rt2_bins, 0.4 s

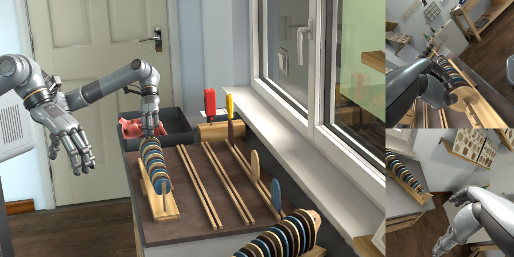R 605 -134 1208, 0 0 -100, 100 0 0, 96, tips 17 -13 122, 29 106 123, 6 107 125, -18 107 121. L 219 545 975, 12 -9 -99, -64 75 -15, 13, tips 17 -32 124, 25 -61 124, 6 -62 124, -13 -40 65. Base. Camera 1608 -945 1727, -58 73 -34, 79 61 -5

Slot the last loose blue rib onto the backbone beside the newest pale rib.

0 128 128 128 128 128 128 0 128 128 128 128 128 128 128 128 128 128 128 128 134 127 140 128 128 134 185 128 133 128 129 123 128 128 123 128 128 128 128 128 128 128
